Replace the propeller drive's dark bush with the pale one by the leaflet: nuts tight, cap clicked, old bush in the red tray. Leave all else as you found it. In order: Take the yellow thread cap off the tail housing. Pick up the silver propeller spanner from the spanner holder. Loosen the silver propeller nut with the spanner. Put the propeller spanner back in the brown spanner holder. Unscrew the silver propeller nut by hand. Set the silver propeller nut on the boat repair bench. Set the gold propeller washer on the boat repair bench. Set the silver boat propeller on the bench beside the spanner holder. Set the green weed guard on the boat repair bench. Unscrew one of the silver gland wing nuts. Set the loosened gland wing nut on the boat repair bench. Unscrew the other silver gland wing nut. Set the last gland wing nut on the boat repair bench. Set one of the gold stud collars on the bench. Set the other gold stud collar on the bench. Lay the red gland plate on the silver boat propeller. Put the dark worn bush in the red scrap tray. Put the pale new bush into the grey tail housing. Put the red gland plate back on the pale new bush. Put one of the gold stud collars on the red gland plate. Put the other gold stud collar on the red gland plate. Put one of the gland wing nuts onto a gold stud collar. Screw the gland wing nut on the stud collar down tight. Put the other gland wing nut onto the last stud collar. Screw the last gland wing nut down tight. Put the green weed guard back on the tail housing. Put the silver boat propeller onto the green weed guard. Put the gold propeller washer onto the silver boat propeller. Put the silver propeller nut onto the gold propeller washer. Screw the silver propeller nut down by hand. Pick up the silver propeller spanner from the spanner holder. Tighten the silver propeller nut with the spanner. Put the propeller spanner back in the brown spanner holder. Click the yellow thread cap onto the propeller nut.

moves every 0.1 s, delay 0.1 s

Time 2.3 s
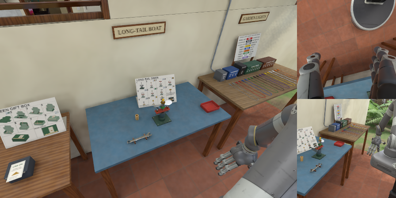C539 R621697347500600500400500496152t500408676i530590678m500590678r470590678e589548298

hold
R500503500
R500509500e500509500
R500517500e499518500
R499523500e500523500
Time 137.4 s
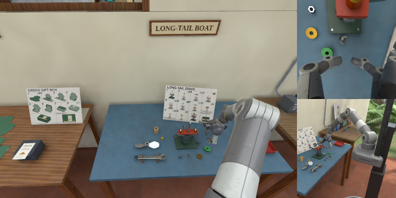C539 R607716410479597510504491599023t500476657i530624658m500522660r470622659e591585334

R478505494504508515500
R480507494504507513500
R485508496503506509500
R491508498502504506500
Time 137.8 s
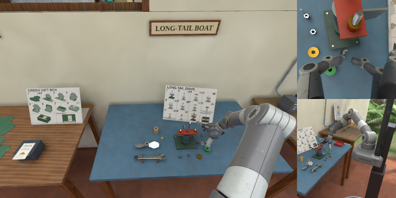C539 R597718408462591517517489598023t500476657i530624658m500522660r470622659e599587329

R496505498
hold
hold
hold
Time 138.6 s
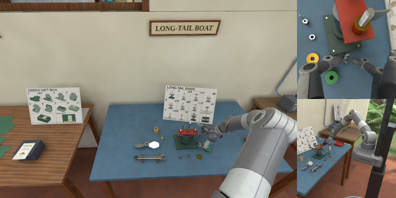C539 R594721407457588521522488597023t500476657i530624658m500522660r470622659e603590328

R500513500500499500500
R500511499
R500509500
R500507500500500500500
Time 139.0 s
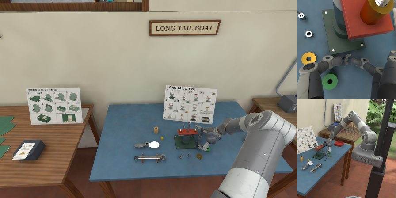C539 R594728407456588520520488597023t500476657i530624658m500522660r470622659e603594329

R499505500
R500503500
hold
hold
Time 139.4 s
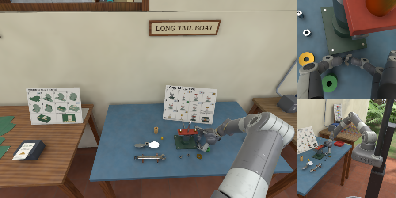C539 R594729407456588519520489597023t500476657i530624658m500522660r470622659e604596329

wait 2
Rt500505500m500495500r500503498
hold
Rm500495500
Rt500504500m500495500
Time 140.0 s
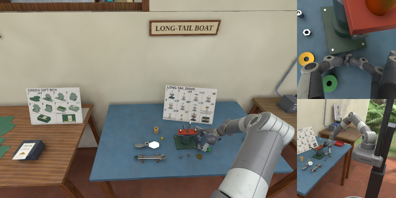C539 R594729407456588520520489597016t500479657i530624658m500518660r470624658e604596329

Rm500495500
Rt500503500m500495500
Rt500499500m500499500
Rt500501499i500499500m500498498r500498502
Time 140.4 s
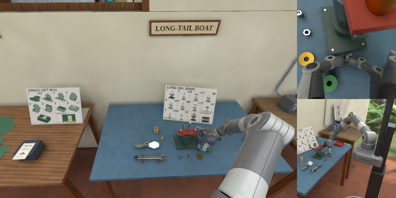C539 R594729407456588520520489597009t500481658i530624658m500514660r470625657e604596329

Rt500503498i500495504m500495497r500493506
Rt500503498i500491507m500495497
R500499500t500504498i500492506m500494498r500492506
R500496500t500503499i500495504m500497499r500492506
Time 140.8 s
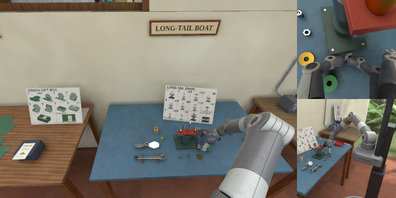C539 R594729407456588520520489597007t500482658i530613666m500512659r470619662e604596329

R500491500t500502499i500501499m500499500r500492506
R499485500i500505496r500492505
R503481499500502500500t500502499i500506496m500498500r500494504
R509479498500505500500i500507495r500497502
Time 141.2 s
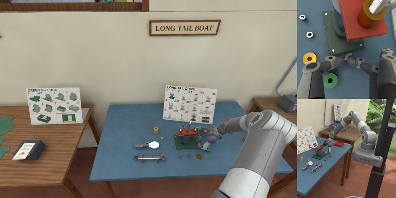C539 R594725407456588520521488597006t500482657i530609670m500512659r470609669e603593329

R517482496500510500500r500501500
R526487494500514500500
R530492493500516501500r500501499
R529497494501518501500t500503499m500497498
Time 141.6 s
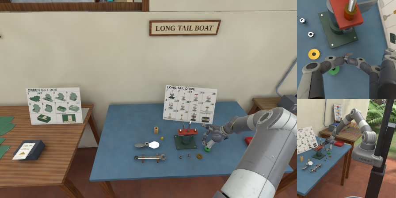C539 R603718405460588527537488592006t500483657i530614666m500512660r470609669e604586324

R528499494501518500500i500499500m500496498r500499501
R527499494500518499500i500498501m500495498r500495503
R528500494500518499500t500504498i500497502m500495497r500493504
R527502494501518499500i500499501m500494497r500495503
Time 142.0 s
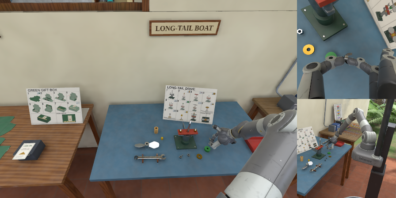C539 R615717403469587537561488578005t500483658i530609669m500511660r470607670e608583318

R528504494501517499500i500501500r500494503
R529506494501517500500t500505498i500501499m500493497r500494503
R525511495500514500500
R519516496500511499500i500497501r500495502
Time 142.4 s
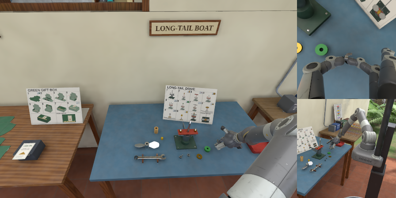C539 R627719401479587544577487562005t500483658i530608670m500511660r470600674e611583314

R510517498500507499500i500495503r500496502
R503513499i500494503m500493496
R500508500t500504498i500493503m500494497
R500504501t500502499i500497501m500496498r500502499
